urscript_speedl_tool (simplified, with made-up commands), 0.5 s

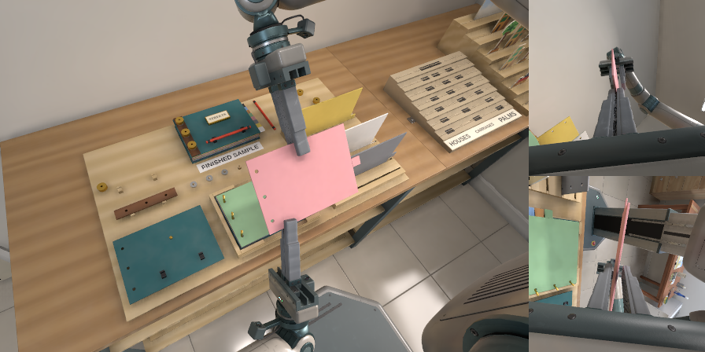R 88 420 331, 34 71 -62, 34 -71 -62, 18. L 78 515 218, -9 -68 72, 33 -71 -62, 2. Base. Camera 695, 5 84 53, 100 -6 0

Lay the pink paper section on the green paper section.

right: speedl(in_tool([-0.022, -0.029, -0.019, 0.26, 0.00, 0.00]), a=5)
right: rq_move(219)
left: speedl(in_tool([-0.004, -0.032, -0.043, 0.24, 0.00, -0.07]), a=5)
left: rq_move(255)
set_base([0.000, 0.000, 0.000])
